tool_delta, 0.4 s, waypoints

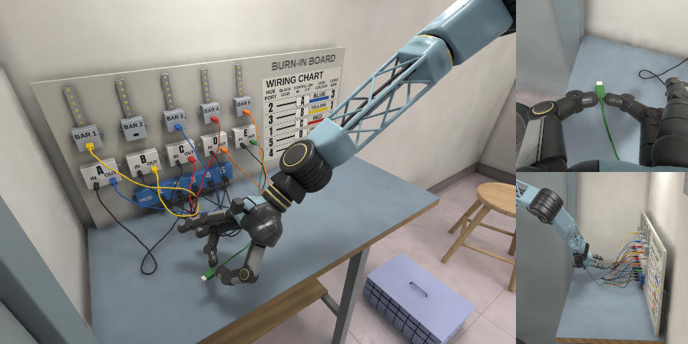R -102 437 353, -69 62 -37, -57 -15 81, 8, tips 0 -18 158, 30 111 168, 0 13 160, -30 113 166. Camera 505, -2 51 86, 100 3 0

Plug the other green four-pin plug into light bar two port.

R551528456458493534492t500509495i500497502m500488494r500496503
